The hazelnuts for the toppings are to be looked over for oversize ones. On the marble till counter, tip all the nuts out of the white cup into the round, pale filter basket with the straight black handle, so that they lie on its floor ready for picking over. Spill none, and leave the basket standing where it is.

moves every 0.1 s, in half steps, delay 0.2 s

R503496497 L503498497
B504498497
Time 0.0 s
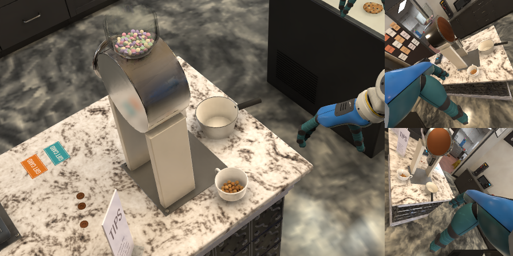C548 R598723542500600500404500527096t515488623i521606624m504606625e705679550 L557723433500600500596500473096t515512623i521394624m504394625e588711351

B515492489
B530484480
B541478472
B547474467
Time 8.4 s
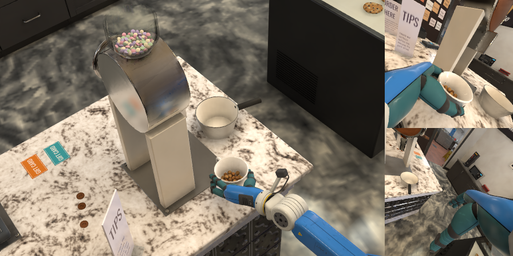C548 R593723578500600500408500540096t515488623i521606624m504606625e700678571 L504799472484537591599500517081t514499624i521398625m504408625e597788376

hold
L507482510498500501500
L512466526495500503500
L509448554489500508500t504468498i500517503
L503444578480500513500
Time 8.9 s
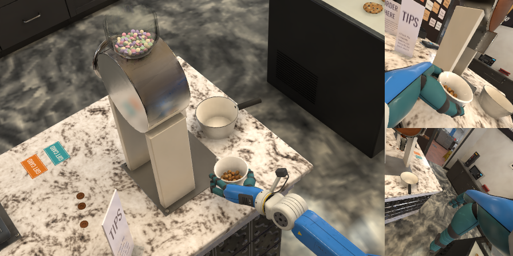C548 R593723578500600500408500540096t515488623i521606624m504606625e700678571 L505798473484538591599500517081t514499624i521398625m504408625e597789376

L492448591473500517500
L481458590467500518500
L472470583465500519500
L469476573466500521500e443466572
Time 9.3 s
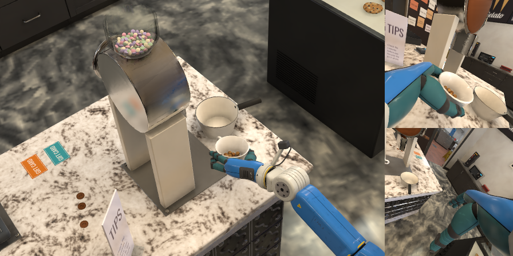C548 R593723578500600500408500540096t515488623i521606624m504606625e699678571 L505789486481547586598510516082t514501624i521398626m504410625e592790388

L467482566466500521500
L466484559466500521500
L467488557466500521500t505466498i499515503m500507499
L467490552466500521500
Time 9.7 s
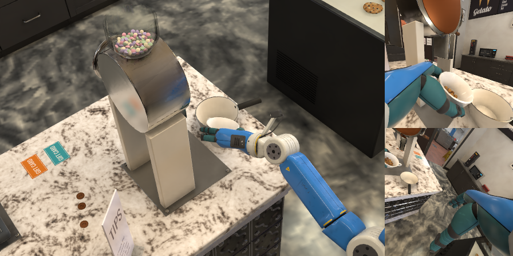C548 R593723578500600500408500540096t515488623i521606624m504606625e700678571 L498785502473564572596527512082t514501624i521399626m504410625e581784404

L467494548466500521500
L467496543466500521500
L473496535468500520500
L483494527466500521500t502466498
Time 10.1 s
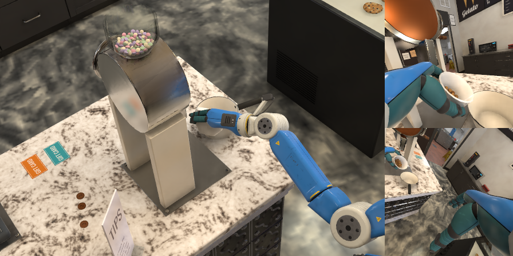C548 R593723578500600500408500540096t515488623i521606624m504606625e700679571 L490785513463575555591542503082t516501624i520399626m503410625e574776417

L496496518466500521500
L506496515468500520500e492478527
L511496512469500519500e492480523
L511496512471500518500
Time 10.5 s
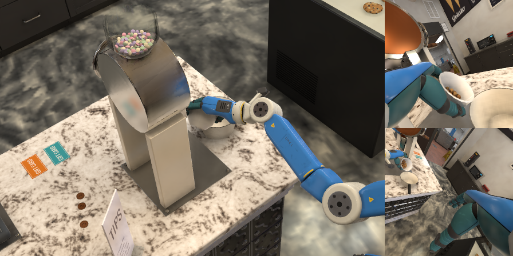C548 R593723579500600500408500540096t515488623i521606624m504606625e700679571 L485786519452580537584554491082t516501624i520399626m503410625e572770426

L513498511474500514500t501465498i500514503
L513496511474500514500
L510494510476500515500
L509496509476500515500
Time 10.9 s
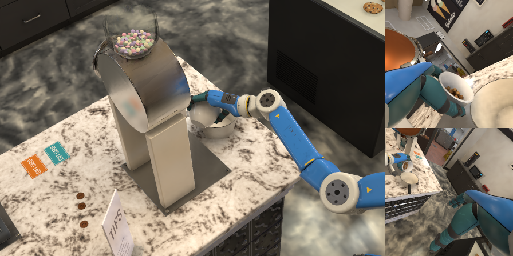C548 R593723578500600500408500540096t515488623i521606624m504606625e700679571 L487786521442579520577561479082t516501624i520399626m503410625e571767430

L509498509475500513500
L510498510475500513500
L510498510476500515500
L509498509476500515500
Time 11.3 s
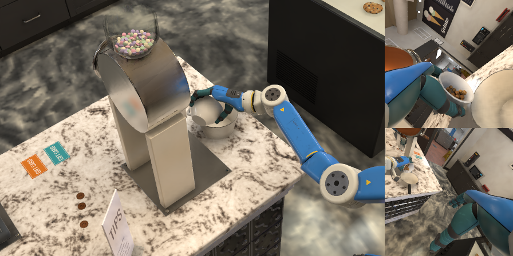C548 R593723578500600500408500540096t515488623i521606624m504606625e700679571 L488786523434575507570564468082t516501624i521399626m504410625e571765435

L512498509476500515500
L511498508475500513500
L510500510475500513500
L511498512475500516500
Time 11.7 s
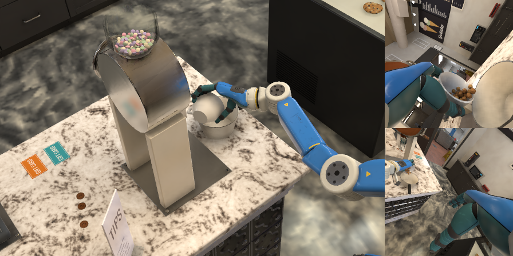C548 R593723578500600500408500540096t515488623i521606624m504606625e700678571 L489786526427568494564565458082t516501624i521399626m504410625e572763439

L511498512473500517500
L514498513470500516500
L511498512472500515500t501465498i500513503m501507500
L511498512475500516500
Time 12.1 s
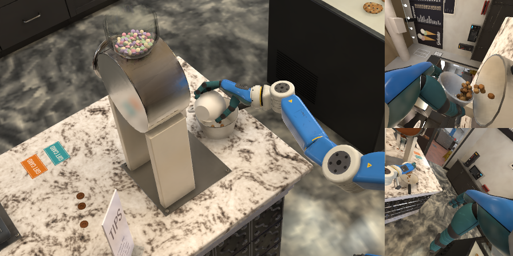C548 R593723578500600500408500540096t515488623i521606624m504606625e700678571 L491787528420558483557562446082t516501624i521399626m504410625e574762445

L508498507482500512500
L507496505487500509500
L504496498493500504500m500509499
hold
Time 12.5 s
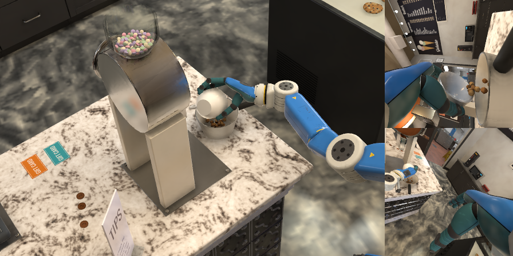C548 R593723578500600500408500540096t515488623i521606624m504606625e700678571 L492787531415545473550557435081t515500624i521398626m505409626e577760451

hold
hold
hold
hold
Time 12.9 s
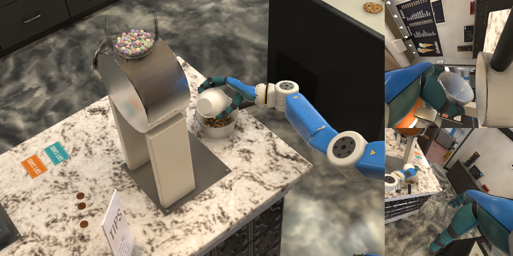C548 R593723578500600500408500540096t515488623i521606624m504606625e700678571 L492787531414543472549556433081t515500624i521398626m505409626e578760452

L504496495
hold
L503496494
hold
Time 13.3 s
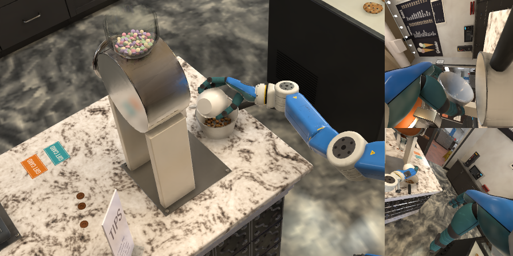C548 R593723578500600500408500540096t515488623i521606624m504606625e700678571 L492787531414543472549556433081t515500624i521398626m505409626e578760451

hold
hold
L501494493507500496500
L499492489516500491500
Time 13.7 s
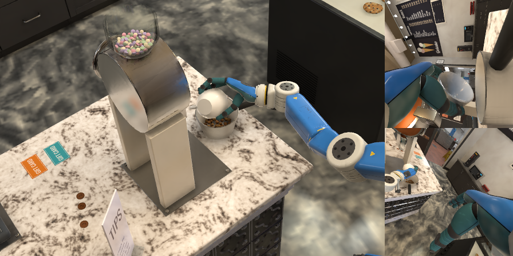C548 R593723578500600500408500540096t515488623i521606624m504606625e700678571 L493787531414543472549556433081t515500624i521398626m505409626e577760451

L495490482525500487500
L493490479532500483500e481504469
L491490475535500481500t502466498i499512503
L489490476536500478500
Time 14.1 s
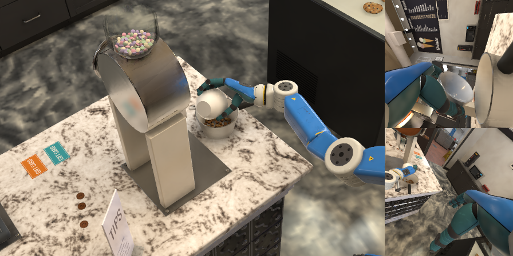C548 R593723579500600500408500540096t515488623i521606624m504606625e700678571 L492787529417552478554560440081t515500624i521398626m505409626e576761448

L489490476536500478500
L490490478537500480500
L492490477535500481500
L492490477535500481500
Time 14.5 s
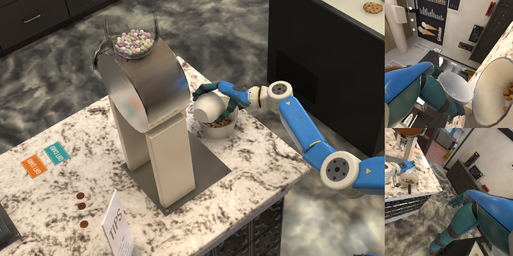C548 R593723578500600500408500540096t515488623i521606624m504606625e700678571 L490787525427568493563564456081t515499624i521398625m504409626e572763440

L490492478535500481500
L490494478537500480500
L490492478536500478500
L492492477536500478500e496508472
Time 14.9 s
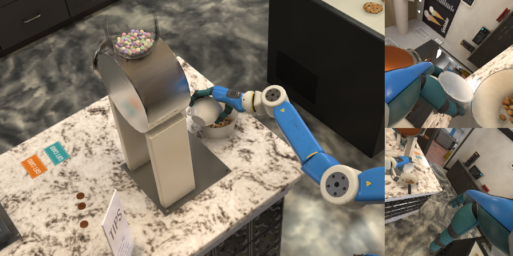C548 R593723578500600500408500540096t515488623i521606624m504606625e700679571 L488786522437577511572563472081t515499624i521398625m504408626e571766434

L492492477537500480500e496506472
L492494477535500481500
L498492476537500480500
L507494471537500480500
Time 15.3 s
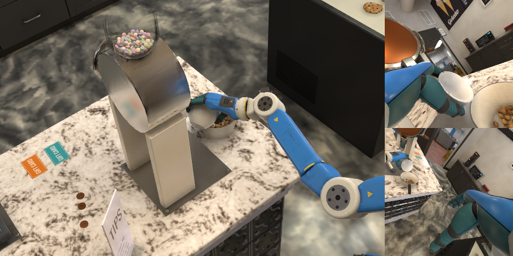C548 R593723578500600500408500540096t515488623i521606624m504606625e700678571 L486786519449580531581557488081t515499624i521398625m504408626e571768428

L521494464537500480500
L533494455534500479500
L540494449534500479500
L540496444537500480500
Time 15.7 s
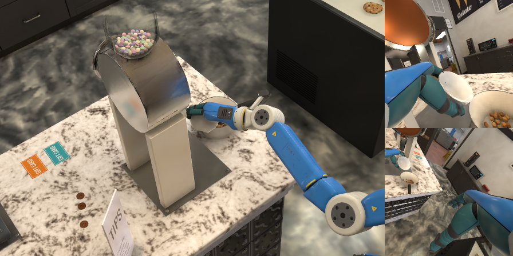C548 R593723578500600500408500540096t515488623i521606624m504606625e700678571 L488785514460576551589546501081t515499624i521398625m504408626e573773420

L539500438537500480500
L540504435537500480500e535536431
L539508429536500478500e538532427
L538512423536500478500
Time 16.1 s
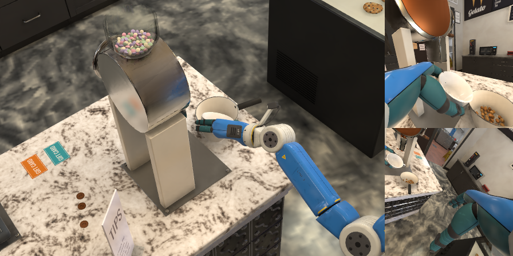C548 R593723578500600500408500540096t515488623i521606624m504606625e700678571 L497785504471566569595531510081t515499624i521398625m504408626e579782408

L534518416536500478500t504466498i500512503
L530528409535500481500
L519542401533500482500
L508558402528502485500
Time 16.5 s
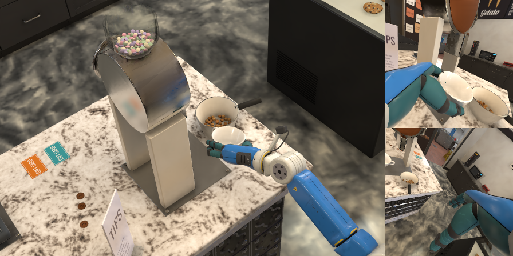C548 R593723578500600500408500540096t515488623i521606624m504606625e700679571 L504788489480551584598512516081t515499624i521397625m504408626e589789393

L497568427519500490500
L493570458509500495500
L496562484
L498548496
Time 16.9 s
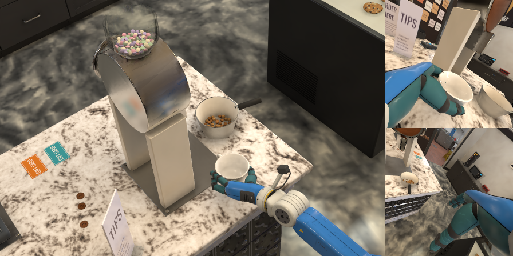C548 R593722578500600500408500540096t515488623i521606624m504606625e700679571 L505800473484537591599500517081t515498625i521397625m504408626e598790378

L503532501
L504522498
L504512498
L502508499t502475499i499509502m500508499
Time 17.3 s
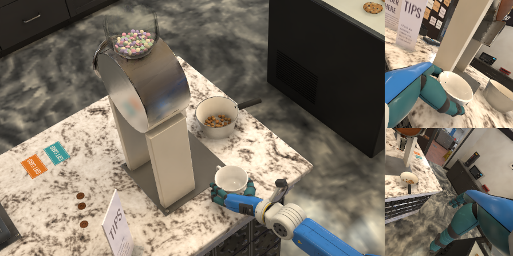C548 R593723578500600500408500540096t515488623i521606624m504606625e699678571 L504809472485537592599500517081t515498625i521397625m504408626e599791377

Lt501492501i500503501m500503500
Lt500501500i500499500m500499500
Lt500503500m500497500
L502498499t500504500m500495500
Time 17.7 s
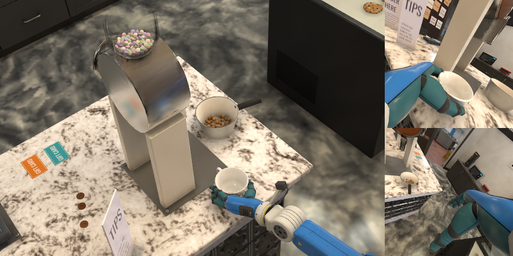C548 R593723578500600500408500540096t515488623i521606624m504606625e699678571 L505811472484537592599500517083t516500625i521396625m504407626e600791378

Lt500512498i500499500m500486500
Lt500513498m500489500
Lt500508498i500498499
Lt500502500
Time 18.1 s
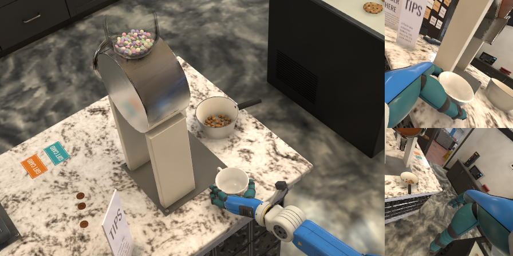C548 R593723578500600500408500540096t515488623i521606624m504606625e699678571 L504811472484537591599500517096t515509624i521395625m504398626e600791378

Lt500499501i500499500
hold
hold
hold
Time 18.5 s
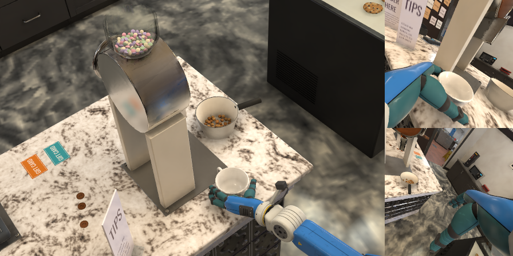C548 R593723578500600500408500540096t515488623i521606624m504606625e699678571 L505811472484537591599500517096t515514623i521394624m504394626e600791378

hold
hold
hold
L500498500
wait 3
L506490481
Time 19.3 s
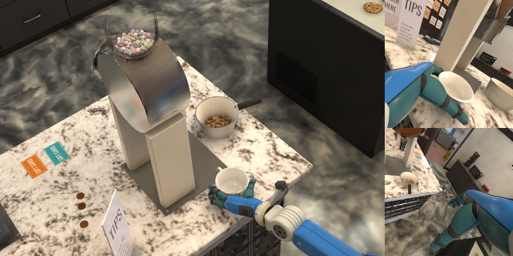C548 R593723578500600500408500540096t515488623i521606624m504606625e699678571 L504811472484537591599500517096t515513623i521394624m504394626e599791378

L509478461
L512462434e504466432
L514448417e506452415
L517434409
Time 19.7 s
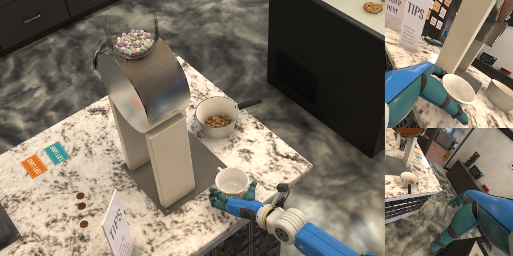C548 R593723578500600500408500540096t515488623i521606624m504606625e699678571 L505809467484537591599500517096t515513623i521394624m504394626e600790375

L517428414
L516428428
L512432441
L508448459
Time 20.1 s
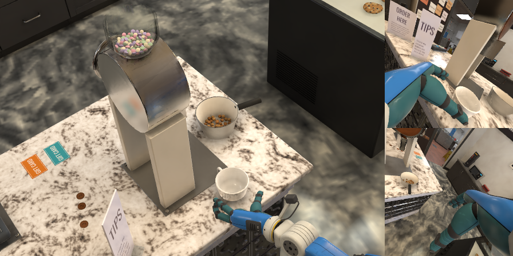C548 R593723578500600500408500540096t515488623i521606624m504606625e699678571 L508796450484537591599500517096t515513623i521394624m504394626e602780358

L506462474
L504480486
hold
hold
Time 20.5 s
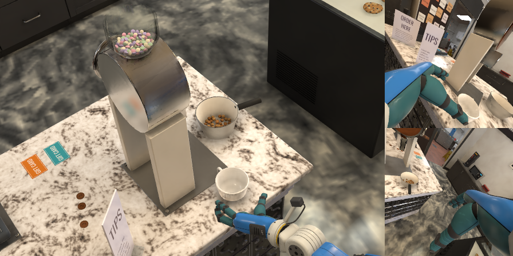C548 R593723578500600500408500540096t515488623i521606624m504606625e699678571 L509787442484537591599500517096t515513623i521394624m504394626e604770348

hold
hold
hold
hold
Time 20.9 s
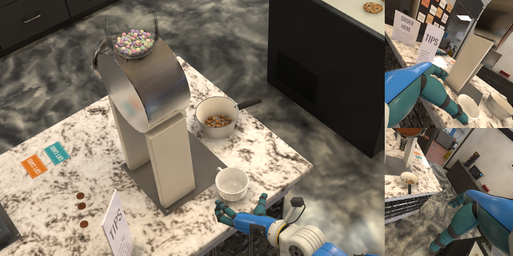C548 R593723578500600500408500540096t515488623i521606624m504606625e699678571 L509787442484537591599500517096t515513623i521394624m504394626e604769347

hold
hold
hold
hold
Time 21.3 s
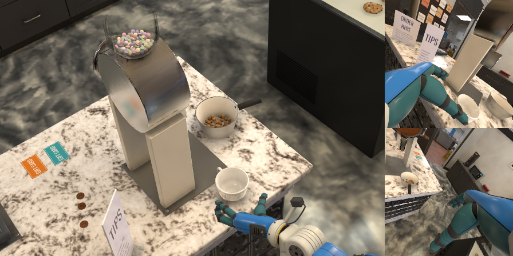C548 R593723578500600500408500540096t515488623i521606624m504606625e699678571 L509787442484537591599500517096t515513623i521394624m504394626e604769347

hold
hold
hold
hold
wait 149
done
